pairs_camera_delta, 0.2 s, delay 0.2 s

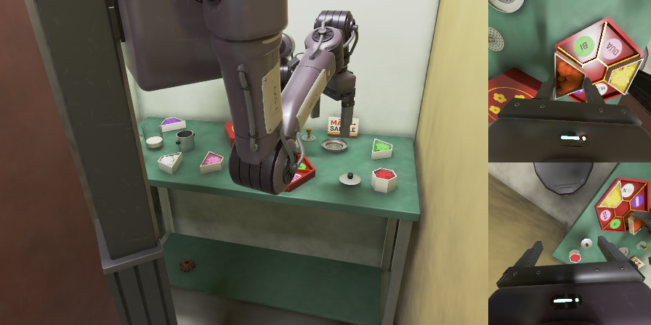R 194 -93 924, 5 86 50, -39 -44 81, 110. L 112 -66 1230, 6 86 50, -30 50 -82, 56. Base. Camera 642, -5 -86 -50

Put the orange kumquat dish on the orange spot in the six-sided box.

R: position x=+0 y=+0 z=+0 rotation rx=+0.1 ry=+0.0 rz=+0.0 | L: position x=+0 y=+5 z=+4 rotation rx=-0.1 ry=+0.0 rz=+0.2 grip=-4 | base forward=+0 left=+0 turn_left=+0.0
